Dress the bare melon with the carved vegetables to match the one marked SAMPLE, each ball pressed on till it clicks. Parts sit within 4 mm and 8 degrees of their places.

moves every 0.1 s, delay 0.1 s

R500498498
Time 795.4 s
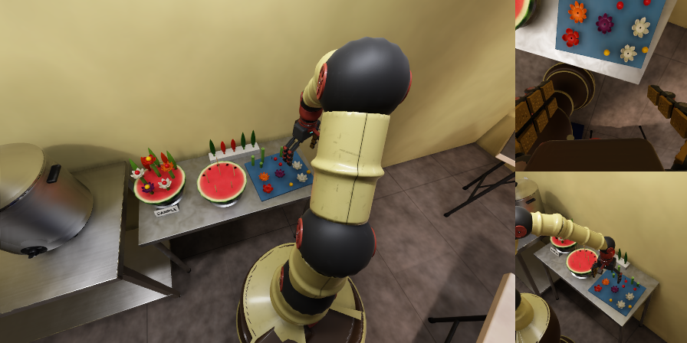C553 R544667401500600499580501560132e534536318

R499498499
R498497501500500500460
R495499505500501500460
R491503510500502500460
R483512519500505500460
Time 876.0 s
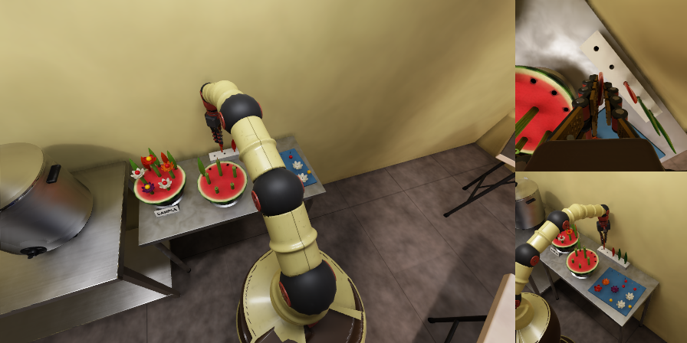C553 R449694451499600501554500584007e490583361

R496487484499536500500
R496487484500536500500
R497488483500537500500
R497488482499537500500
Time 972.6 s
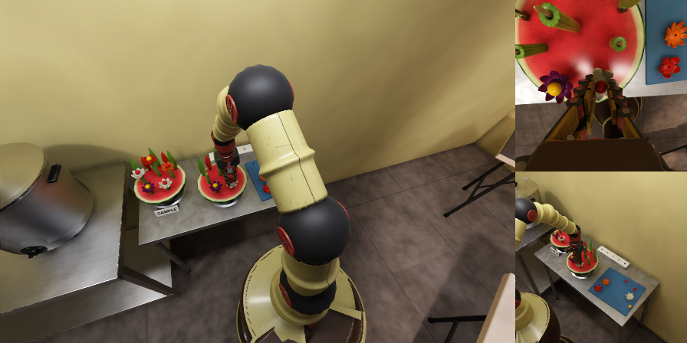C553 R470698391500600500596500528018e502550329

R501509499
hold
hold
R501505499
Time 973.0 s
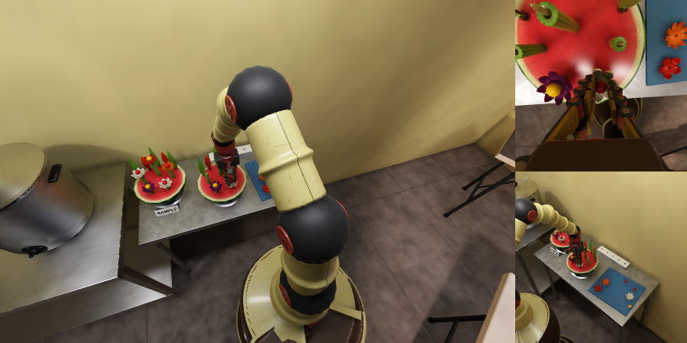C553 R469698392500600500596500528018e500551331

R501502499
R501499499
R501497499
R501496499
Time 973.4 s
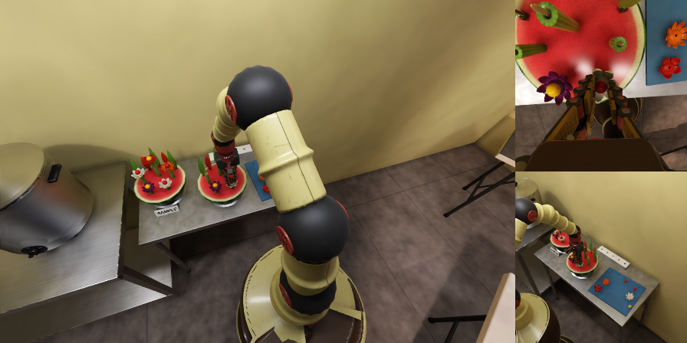C553 R469698391501600500596499528018e501550329

hold
hold
R501496499500500501510
hold
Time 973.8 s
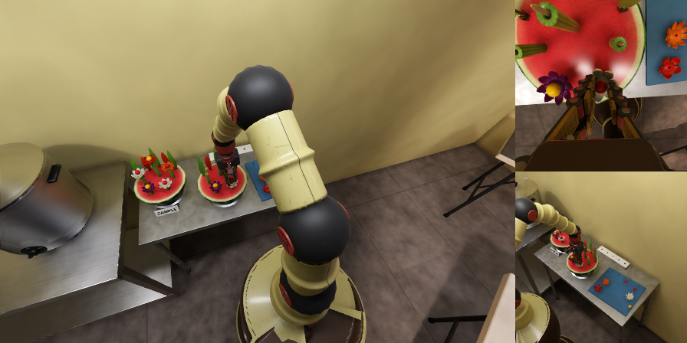C553 R470698391500600500596500528018e502550329

hold
hold
hold
hold
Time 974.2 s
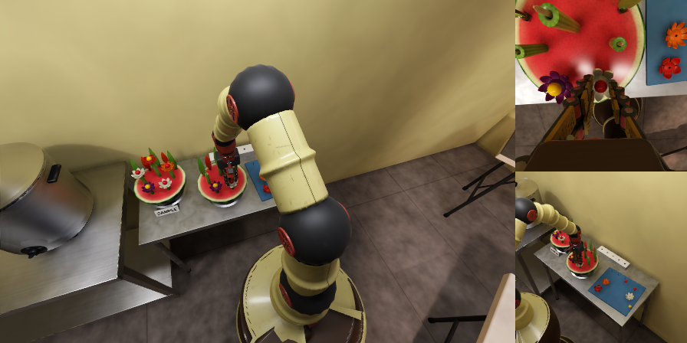C553 R469697391500600500596500528028e502550329

hold
Re495501507
hold
hold
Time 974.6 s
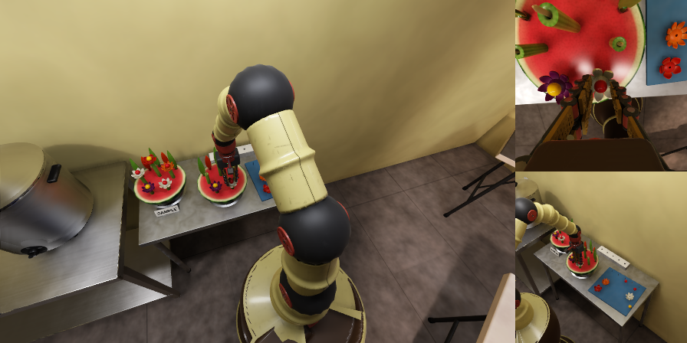C553 R470697391500600500596500528028e502550329

hold
R501497499
R501494499
R502489500
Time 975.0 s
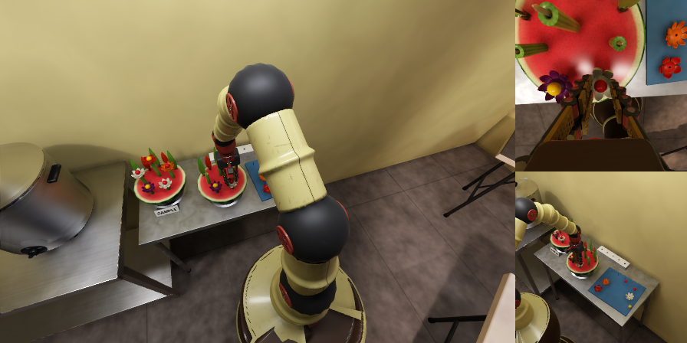C553 R470696391500600500596500528028e502549329

R505485502500500500540
R518487510500500500540
R532491517500501500540
R543498523500502500540
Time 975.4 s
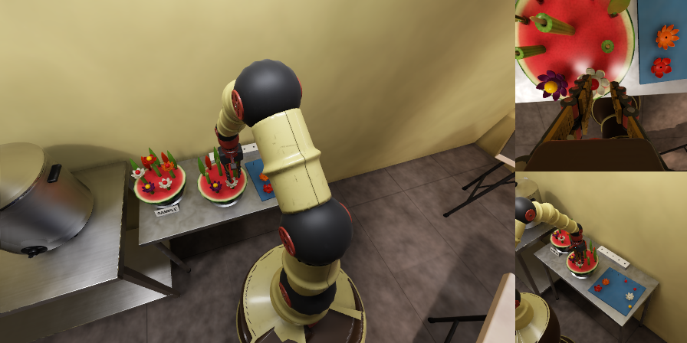C553 R477692395499600500596500527028e507547329

R548503526500503499540
R549507527500503499537
R548509527500503499500
R547511526501503499500
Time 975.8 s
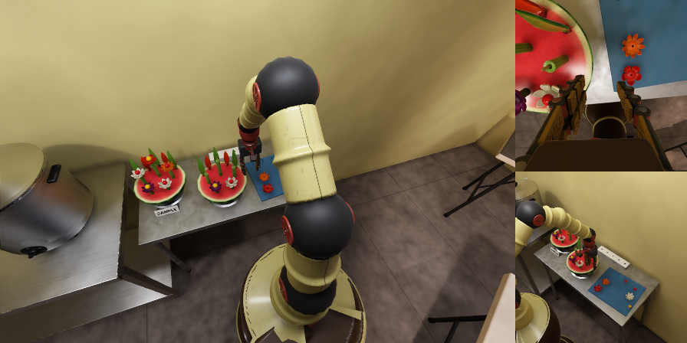C553 R496695407499600499597501523058e514550336

R547512525501503499500
R547513524
R546514525501502499500
R546515525501503499500
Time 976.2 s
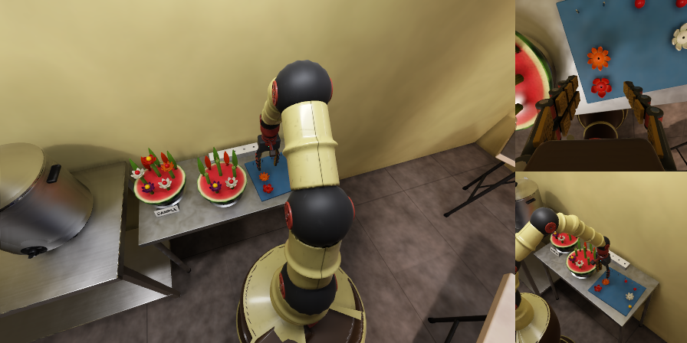C553 R516701418499600499598501519070e523557345

R546516525501503499500
R545517525501503499500
R544518525501503499500
R544520524501503499500
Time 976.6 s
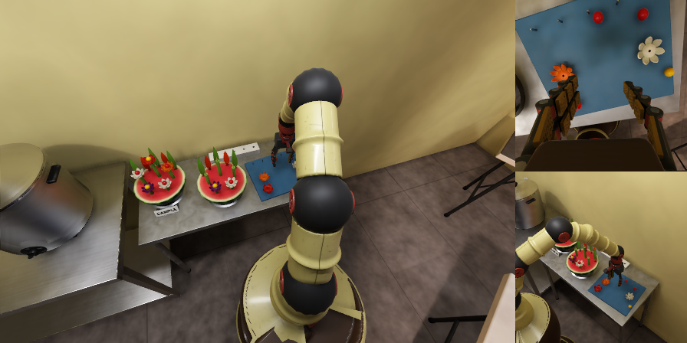C553 R535709429499600499599501515070e533566354

R543522523501503499500
R541525522501502499500
R536527520501502499500
R525524513
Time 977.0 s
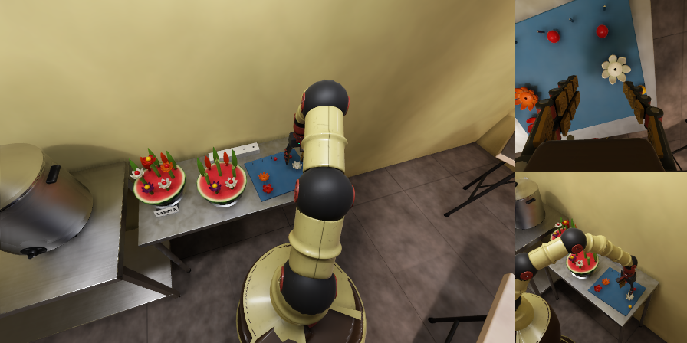C553 R553720439499600499599501511070e542579363

R513517507
R504508502
R500503499
hold
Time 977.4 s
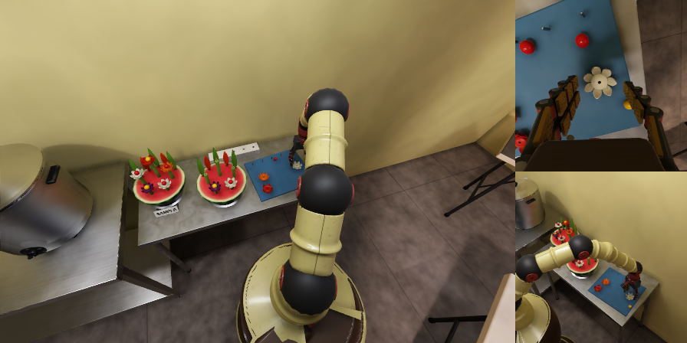C553 R556725441500600500599500511070e544584365

hold
hold
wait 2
R499498498
hold
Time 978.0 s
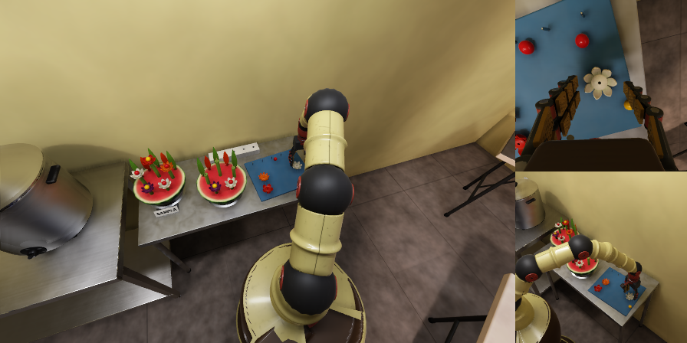C553 R556726441500600500599500511070e544584366

hold
hold
R499502498
R499507498
R499511498
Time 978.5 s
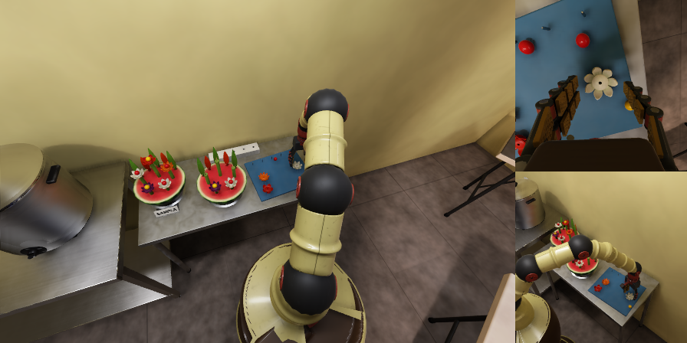C553 R556728441500600500599500511070e544585366

R500510499
R500508499
R500506499
hold
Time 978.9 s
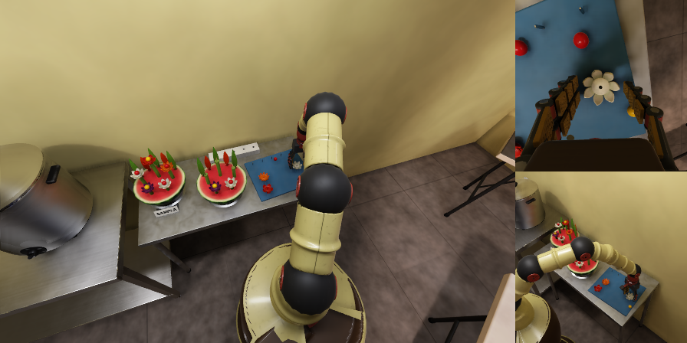C553 R556732441500600500599500511070e544588367

R500499498
R500498498500500500482
hold
hold
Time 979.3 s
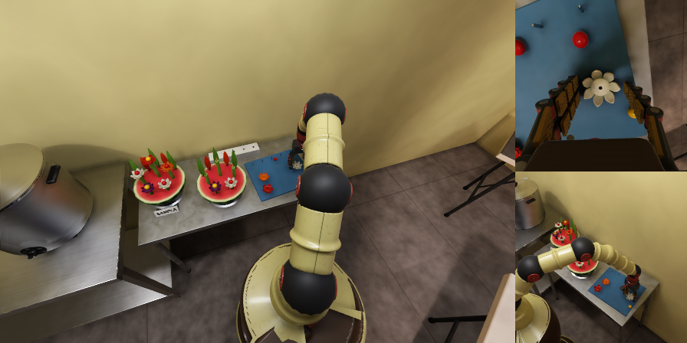C553 R556732441500600500599500511068e544588368

hold
hold
hold
hold
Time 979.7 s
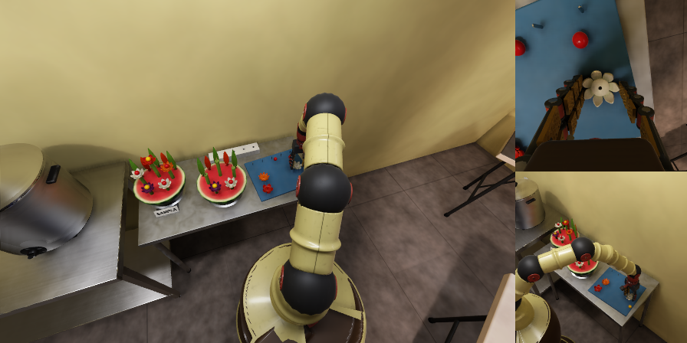C553 R556732441500600500599500511054e544588368

R500498499501500500497
hold
hold
hold
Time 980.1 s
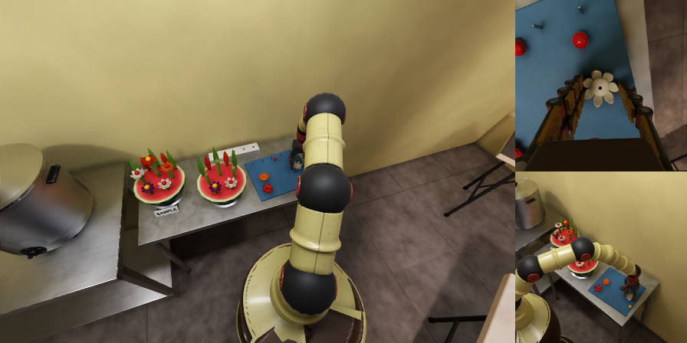C553 R556732441500600500599500511053e544588367

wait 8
R500496498
R500493498
R499484499
R497474498
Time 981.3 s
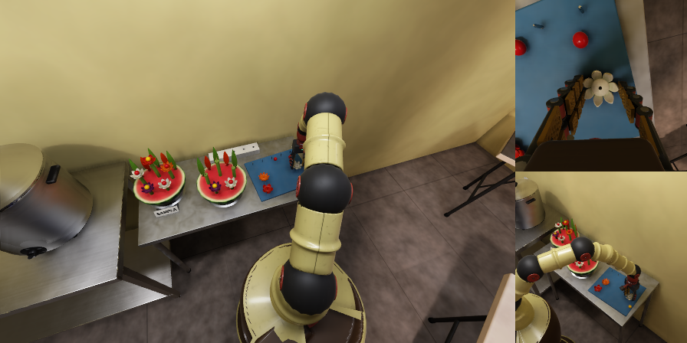C553 R556731440500600500599500511053e544586366

R491461496
R483453493500499500500
R474451491499498500500
R467455488499498500500
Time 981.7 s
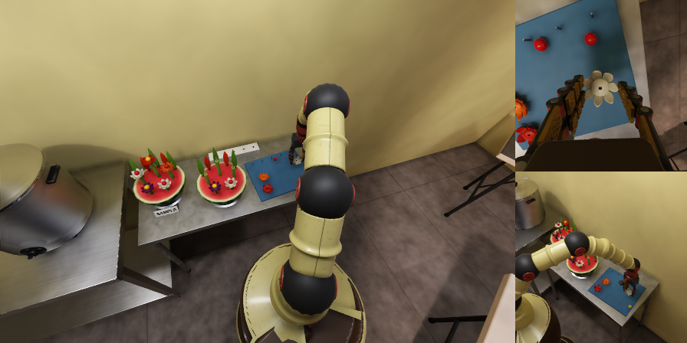C553 R549712438500600501599500512053e539573360

R463459487499498500500
R461462487500497500500
R459465486499497501500
R457467484499498501500
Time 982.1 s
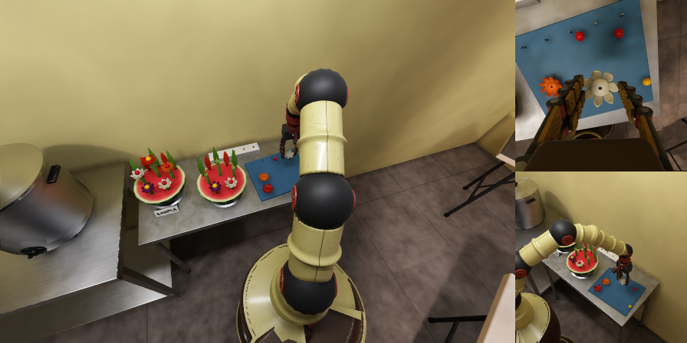C553 R535698434501600501599499516053e531561351

R455469484499498501500
R454470484500497500500
R453472484500497500500
R452474483499498501500
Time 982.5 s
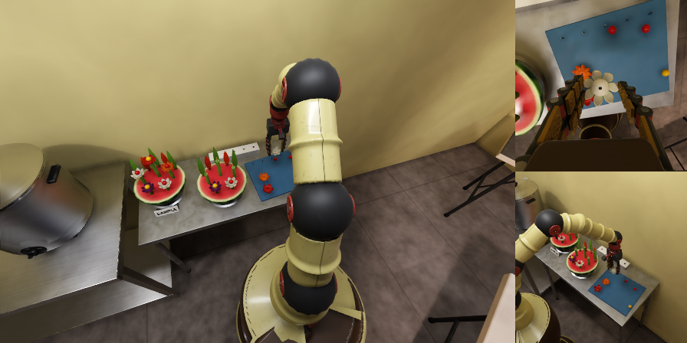C553 R516686428501600501598499519053e522553342

R452476483499498501500
R452477483499497501500
R451478483
R450480483500498501500
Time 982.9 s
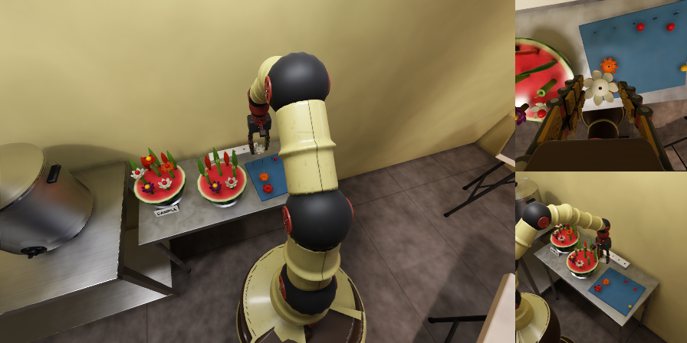C553 R496676421500600500597500523053e514548335

R450482482500497500500
R450483482
R449485482499498501500
R449487482499497501500
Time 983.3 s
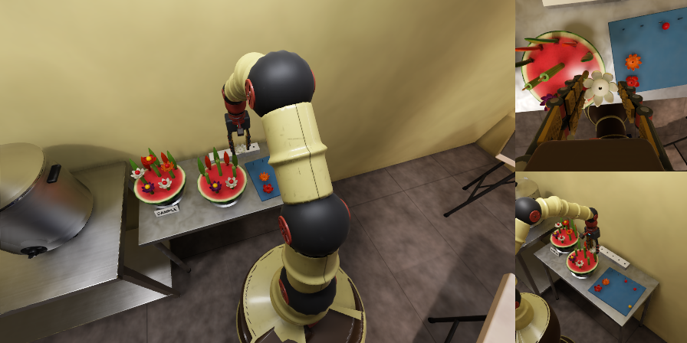C553 R475669414501600501597499526053e507545329

R449490482500497501500
R448493482500498501500
R449498482500498501500
R453503483
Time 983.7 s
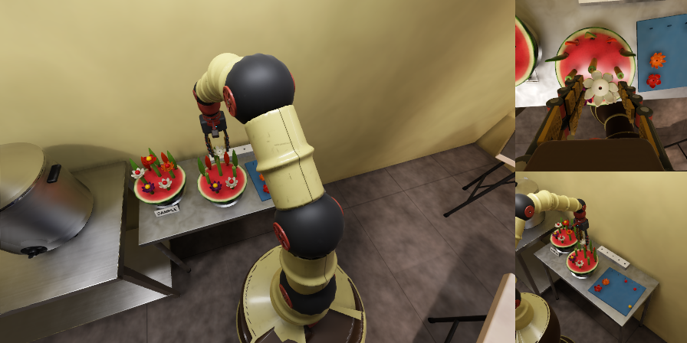C553 R453666407501600500596499529053e498546327

R465505488500499501500
R479506493
R492504497
R498501498
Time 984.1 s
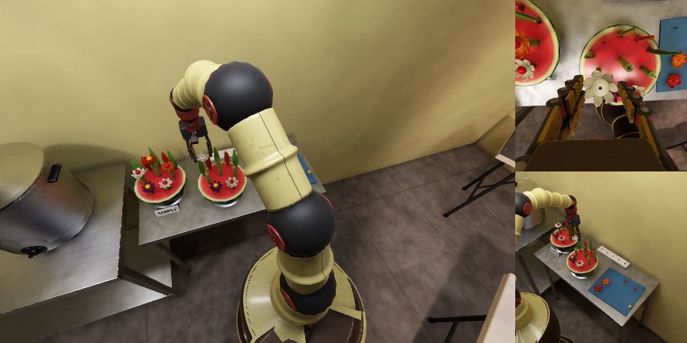C553 R440669402501600500595499530053e493548327

hold
hold
hold
hold
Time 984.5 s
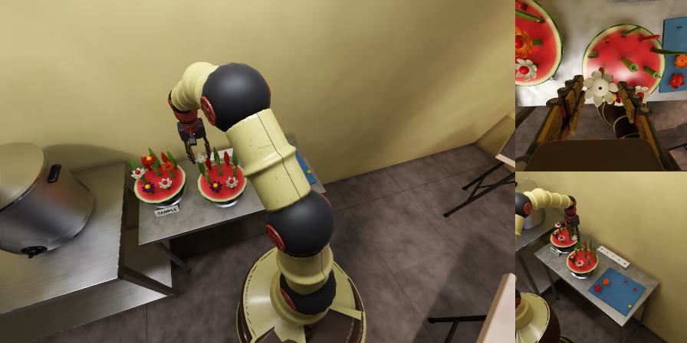C553 R439669402500600500595500530053e492548327

hold
R502498501
R503498501
hold
hold
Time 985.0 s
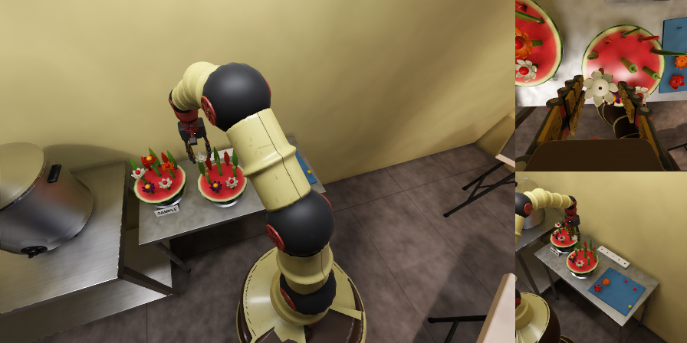C553 R439669402500600500595500530053e493548327

hold
R502505497
R503511496
R504517494
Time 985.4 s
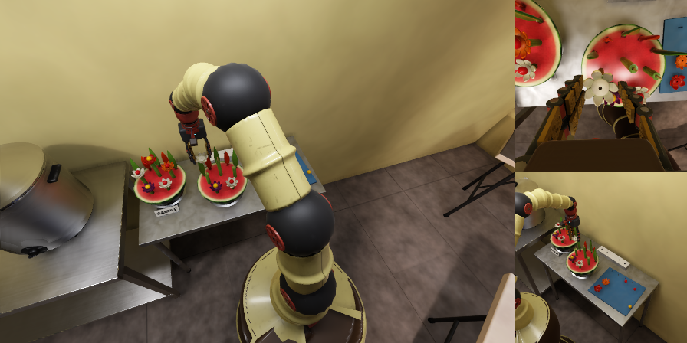C553 R440672401500600500595500530053e492549327

R503520493
R504522492
R503520494
R503516496
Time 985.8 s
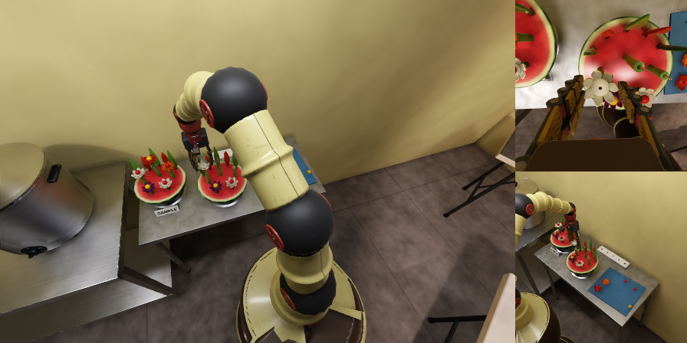C553 R440681399500600500595500530053e491551329

R502513497
R502509499
R502508499
R502509500
